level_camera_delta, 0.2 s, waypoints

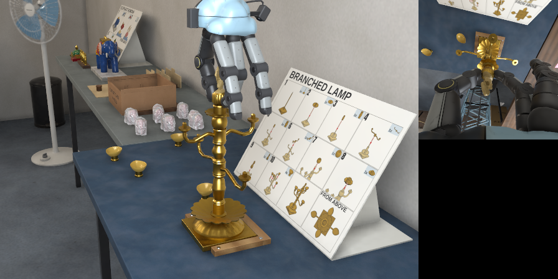R 22 232 884, 0 100 0, 51 0 -86, 22, tips 0 -25 175, 30 95 176, 0 21 178, -30 96 176. Base. Camera 522, 0 34 94, 100 -1 0

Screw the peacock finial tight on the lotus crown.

R499500500500548500485t500510497i500500500m500486495r500500500 B500500500
